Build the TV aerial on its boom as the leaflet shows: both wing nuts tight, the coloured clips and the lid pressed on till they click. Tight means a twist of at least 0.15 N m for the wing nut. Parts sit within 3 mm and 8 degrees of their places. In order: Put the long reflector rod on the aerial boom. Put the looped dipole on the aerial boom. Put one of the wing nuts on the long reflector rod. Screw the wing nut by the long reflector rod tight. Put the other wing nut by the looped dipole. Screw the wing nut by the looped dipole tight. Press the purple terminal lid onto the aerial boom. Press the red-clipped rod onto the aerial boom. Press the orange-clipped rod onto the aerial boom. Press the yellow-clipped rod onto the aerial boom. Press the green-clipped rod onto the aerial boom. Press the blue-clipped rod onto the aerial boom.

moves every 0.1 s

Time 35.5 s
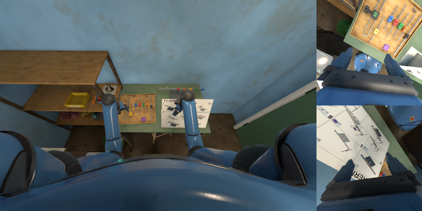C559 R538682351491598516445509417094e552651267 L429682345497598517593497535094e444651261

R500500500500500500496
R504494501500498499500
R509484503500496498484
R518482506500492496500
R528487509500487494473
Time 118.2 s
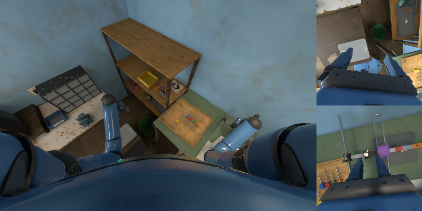C559 R650697326529592528571500429032e570651261 L429682345497598517593497535094e444651261

R453508517501499500500
R453509517
R453510517500498501500
R453510517
R454512516500499500500
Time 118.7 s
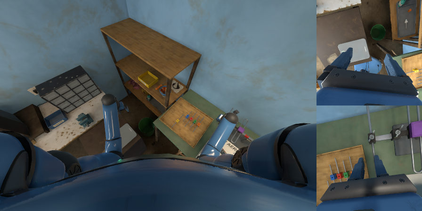C559 R624702335528592529572500431032e559652255 L429682345497598517593497535094e444651261

R454513517
R454514517501499500500
R455515516
R455516516500498501500
R455516516
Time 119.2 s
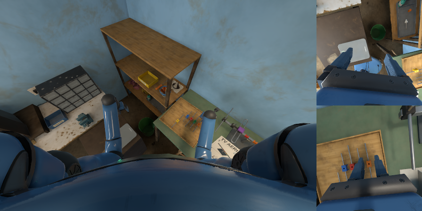C559 R600709343528591529573499431032e555653252 L429682345497598517593497535094e444651261

R458516516
R461516514
R468515511500499501500
R476514509
R485512506
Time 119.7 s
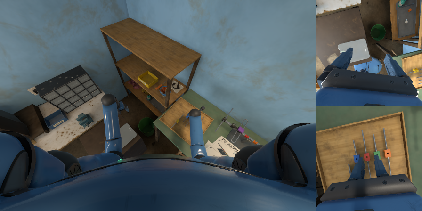C559 R578719351527592529574499433032e555653255 L429682345497598517593497535094e444651261

R493510502
R498506500
hold
R500499500
hold
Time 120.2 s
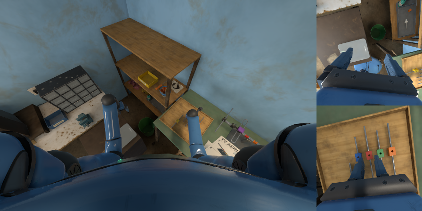C559 R576722352527592529574500433032e555652256 L429682345497598517593497535094e444651261

hold
hold
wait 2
R502507502
R504514505501499499500
R505517506
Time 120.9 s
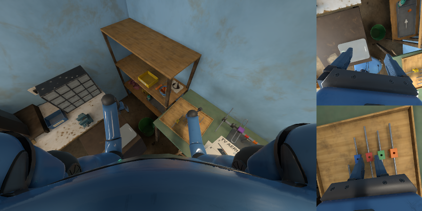C559 R578726353527591530575500433032e555652258 L429682345497598517593496535094e444651261

R505518506
R505516505
R504511503
R502506501
hold
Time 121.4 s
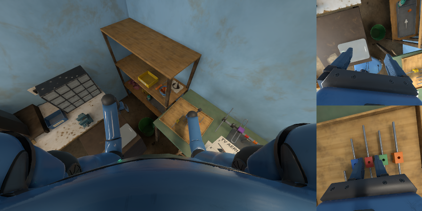C559 R580733355527591530575500433032e556652262 L429682345497598517593497535094e444651261

hold
R499499500500500500468
hold
R500500500
hold
hold
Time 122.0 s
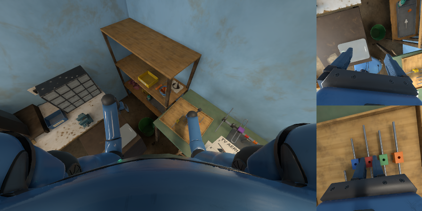C559 R580733355527591530575500433021e556652262 L429682345497598517593497535094e444651261

hold
hold
hold
R500487500
R502474499
R512467494
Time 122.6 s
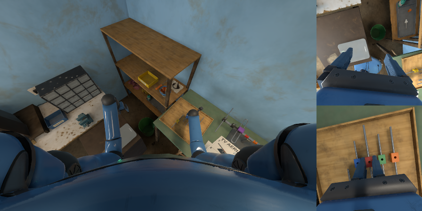C559 R580725355527591531575500433021e555652260 L429682345497598517593497535094e444651260

R523465488500501500500
R531467485
R536471483
R538472482
R539473482500501500500
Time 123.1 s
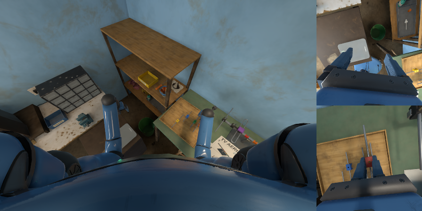C559 R599707346527591531574501433021e555653253 L429682345497598517593496535094e444651261

R540476481
R541480480499501499500
R542483479
R543485479500501499500
R545488479
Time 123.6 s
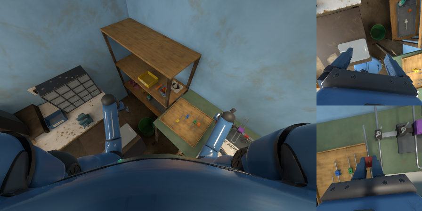C559 R623697335528591530573500432021e557653254 L429682345497598517593496535094e444651261

R545490479499501500500
R544492478499502500500
R545494478
R545496478
R545496478
